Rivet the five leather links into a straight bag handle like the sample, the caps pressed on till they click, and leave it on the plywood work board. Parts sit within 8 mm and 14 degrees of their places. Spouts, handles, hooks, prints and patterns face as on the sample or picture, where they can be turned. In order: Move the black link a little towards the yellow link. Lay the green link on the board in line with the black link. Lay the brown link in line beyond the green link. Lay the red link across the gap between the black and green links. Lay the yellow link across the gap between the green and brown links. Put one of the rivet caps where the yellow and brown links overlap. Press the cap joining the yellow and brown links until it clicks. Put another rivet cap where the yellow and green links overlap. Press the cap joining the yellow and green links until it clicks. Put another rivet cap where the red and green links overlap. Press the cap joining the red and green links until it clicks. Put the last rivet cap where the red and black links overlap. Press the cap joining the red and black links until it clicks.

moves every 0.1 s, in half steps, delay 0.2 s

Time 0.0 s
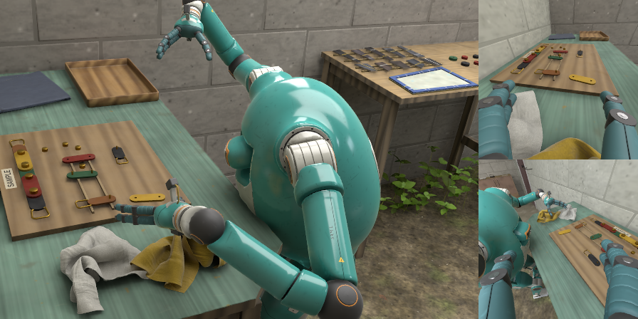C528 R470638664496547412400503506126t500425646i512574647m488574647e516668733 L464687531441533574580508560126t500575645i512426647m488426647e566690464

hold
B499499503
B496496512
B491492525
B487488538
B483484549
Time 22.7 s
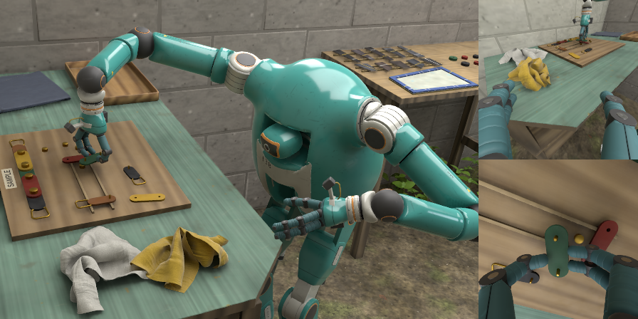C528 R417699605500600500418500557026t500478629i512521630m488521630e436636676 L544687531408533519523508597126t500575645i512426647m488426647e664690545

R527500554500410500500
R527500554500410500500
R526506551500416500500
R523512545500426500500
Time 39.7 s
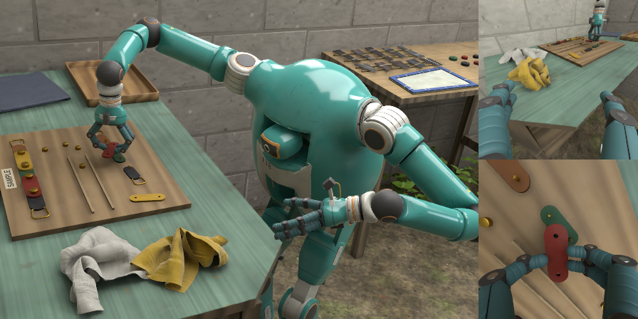C528 R426699618500600500600500498025t500477630i512519631m488519631e441632692 L544687531408533519523508597126t500575645i512426647m488426647e664690545

R540512506501446498500
R528518504500466500500
R512512502498482499500
hold
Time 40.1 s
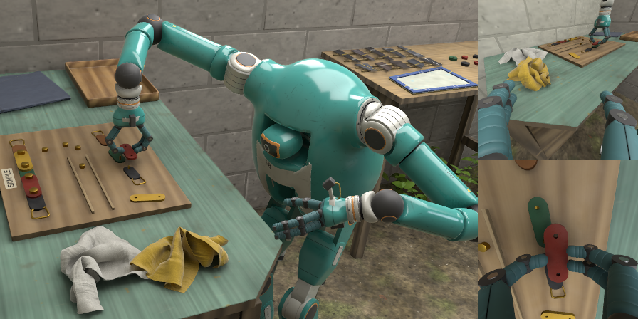C528 R438701620500600500588500548025t500477630i512519631m488519631e442631694 L544687531408533519523508597126t500575645i512426647m488426647e664690545

R500500500
hold
R499500497
R488500484
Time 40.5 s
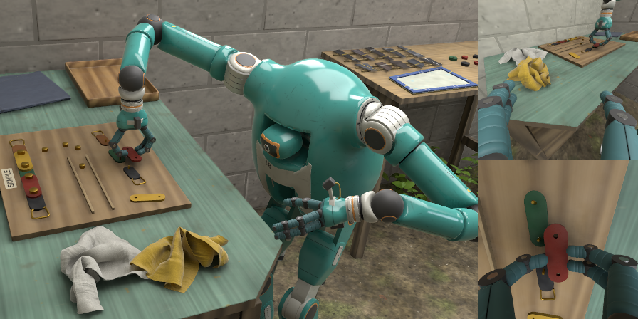C528 R439703620500600500584500555025t500477630i512519631m488519631e442631695 L544687531408533519523508597126t500575645i512426647m488426647e664690545

R479502472
R479504472
R484504479
R492502489
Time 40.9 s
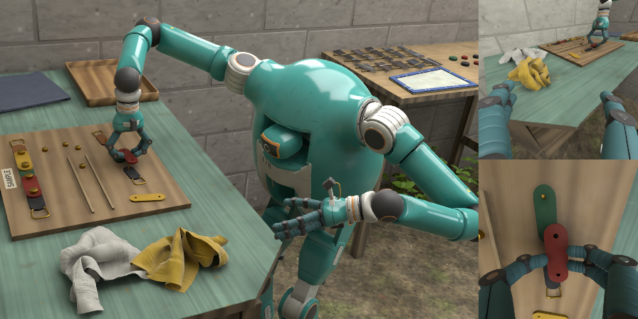C528 R437703616501600500584500554025t500477630i512519631m488519631e441632692 L544687531408533519523508597126t500575645i512426647m488426647e664690545

R497504496
hold
hold
hold
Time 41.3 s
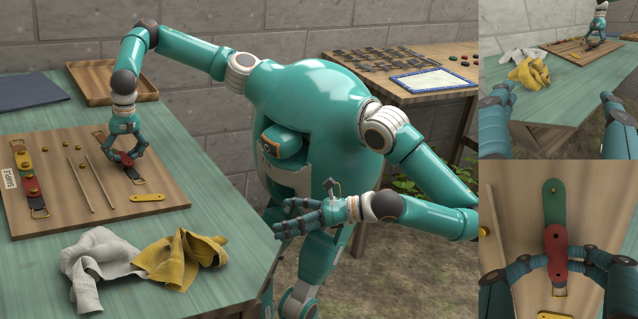C528 R435704614501600500584500554025t500477630i512519631m488519631e439633689 L544687531408533519523508597126t500575645i512426647m488426647e664690545

R500502500
R500504500
R499508502
R499508502
R500508500
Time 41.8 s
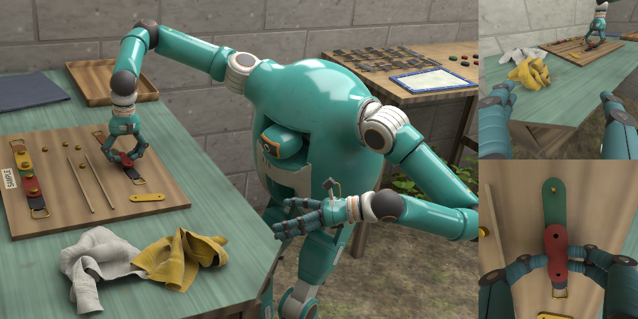C528 R435704614501600500584500554025t500477630i512519631m488519631e439633689 L544687531408533519523508597126t500575645i512426647m488426647e664690545

R500508500
R500510500
R500510500
hold
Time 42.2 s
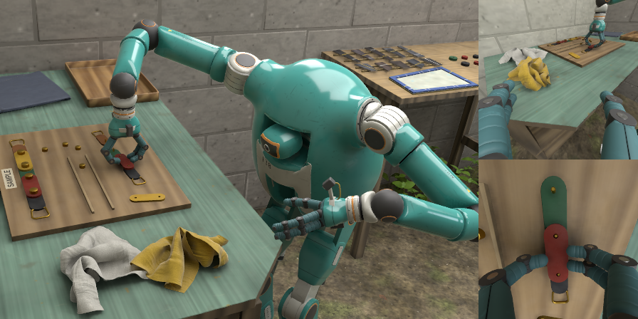C528 R435706614501600500584500554025t500477630i512519631m488519631e439634688 L544687531408533519523508597126t500575645i512426647m488426647e664690545

hold
hold
Rt500503498i500498499m500498499
Rt500501500i500499500m500499500
Rt500499500i500501500m500501500
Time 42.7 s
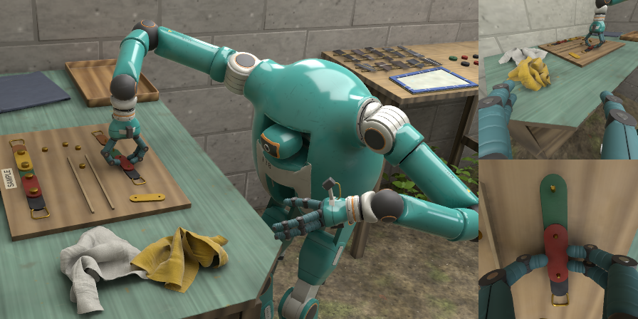C528 R435707614501600500584500554025t500477630i512519631m488519631e439634688 L544687531408533519523508597126t500575645i512426647m488426647e664690545

Rt500497500i500503500m500503500
Rt500496500i500504500m500504500
Rt500495500i500507500m500507500
Rt500497500i500505500
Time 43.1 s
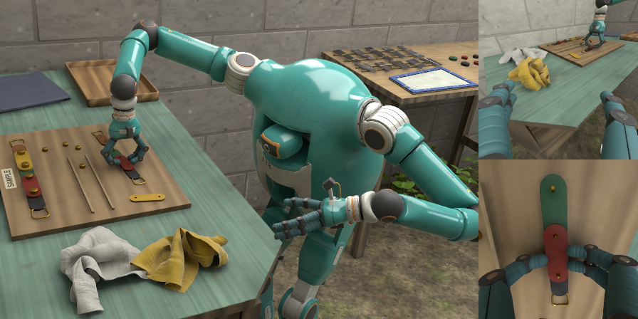C528 R435707614501600500584500554027t500476630i512520631m488520631e439634688 L544687531408533519523508597126t500575645i512426647m488426647e664690545

Rt500499500
hold
hold
R500498500
